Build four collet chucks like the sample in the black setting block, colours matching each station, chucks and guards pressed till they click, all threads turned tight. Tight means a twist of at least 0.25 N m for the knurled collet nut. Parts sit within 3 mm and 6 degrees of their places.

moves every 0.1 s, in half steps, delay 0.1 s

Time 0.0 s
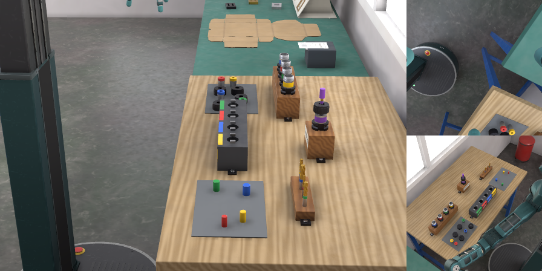C526 R453659864500600500600500491148t500416653i573542653m427542653e447609801

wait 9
R502500499
R511502491500508500500t500506500i495497500m505497500
R523504480500516500500t500512500i490494500m510494500
R537508468500524500500t500511500i490494500m510494500
R548508460500532500500t500509500i491495500m509495500
R551510456500536500500t500506500i491495500m509495500
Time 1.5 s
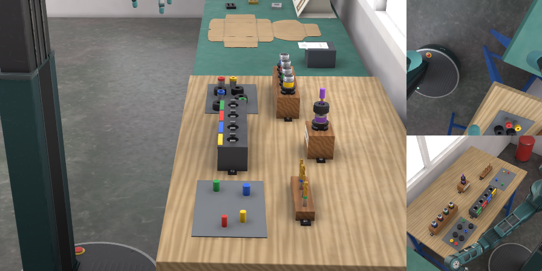C526 R458660861500600500598500480130t500427653i563537653m437537653e450617798

R550510454500538500500t500505500i491495500m509495500
R554510449499538498500t500505500i491495500m509495500
R561512446499538498500t500507500i491495500m509495500
R560512444498538501500t500508500i491495500m509495500
R557512446498536501500t500508500i490494500m510494500
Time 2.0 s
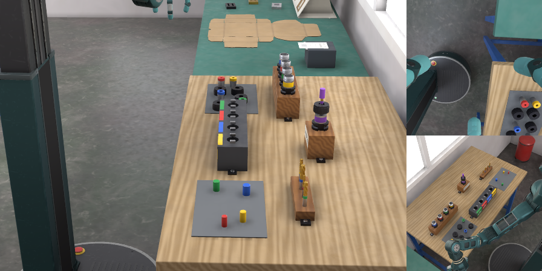C526 R473663847500600500585500447104t500436653i551529653m449529653e457633787

R553512448500536500500t500508500i490494500m510494500
R553512448500538500500t500508500i490494500m510494500
R552510446500538500500t500508500i489494500m511494500
R552510446499538498500t500509500i489494500m511494500
R552512446499538498500t500512500i490494500m510494500
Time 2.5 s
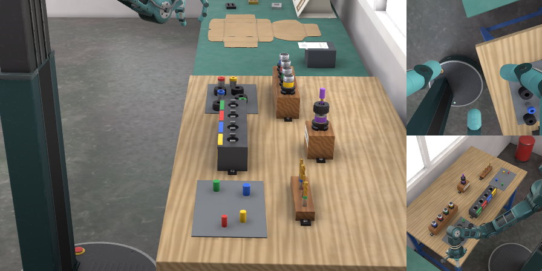C526 R488666833499600501561501421073t500449653i536521653m464521653e462642775

R552512446500538500500t500512500i495497500m505497500
R551510444500538500500t500513500i497498500m503498500
R550512442500538500500t500504499i494496498m506496498
R550510445499536498500t500513495i481489492m519489492
R549510443499536498500t500504500i501500500m499500500
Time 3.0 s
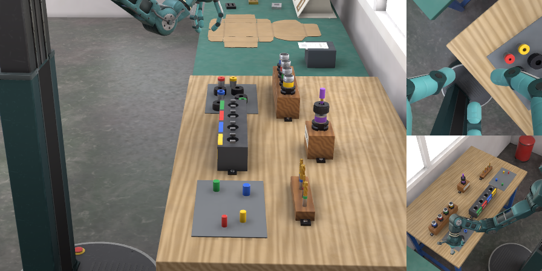C526 R502669818499600501529501404046t500466653i526515653m474515653e466648765

R549510443500538500500t500508499i495497498m505497498
R548512442500538500500t500498502i510506503m490506503
R548512442497538499500i506504502m494504502
R548512442499538498500
R547510440500538500500
